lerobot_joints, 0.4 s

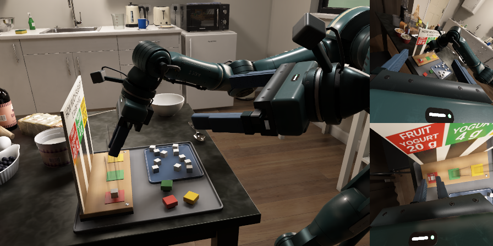R joints 71 6 -48 59 -143 87 28, 673 -66 153, 45 6 -89, 14 -99 0, 23. L joints 35 35 -14 133 -128 66 24, 481 116 316, 74 -63 -22, -60 -77 20, 110. Torso joints 308. Base. Camera 572 501 454, -9 -91 -40, -99 10 -2
{"right_j1.pos": 70.9, "right_j2.pos": 5.6, "right_j3.pos": -47.8, "right_j4.pos": 58.9, "right_j5.pos": -142.8, "right_j6.pos": 87.5, "right_j7.pos": 28.5, "right_grip.pos": 21, "left_j1.pos": 34.5, "left_j2.pos": 35.0, "left_j3.pos": -13.9, "left_j4.pos": 133.3, "left_j5.pos": -127.9, "left_j6.pos": 66.2, "left_j7.pos": 24.5, "left_grip.pos": 100, "t1.pos": 308.1, "forward.pos": 0.0, "left.pos": 0.0, "turn_left.pos": 0.0}

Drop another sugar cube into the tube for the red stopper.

{"right_j1.pos": 62.8, "right_j2.pos": 20.7, "right_j3.pos": -44.4, "right_j4.pos": 81.9, "right_j5.pos": -134.7, "right_j6.pos": 92.8, "right_j7.pos": 21.9, "right_grip.pos": 21, "left_j1.pos": 34.5, "left_j2.pos": 35.0, "left_j3.pos": -13.9, "left_j4.pos": 133.3, "left_j5.pos": -127.9, "left_j6.pos": 66.2, "left_j7.pos": 24.5, "left_grip.pos": 100, "t1.pos": 308.1, "forward.pos": 0.0, "left.pos": 0.0, "turn_left.pos": 0.0}
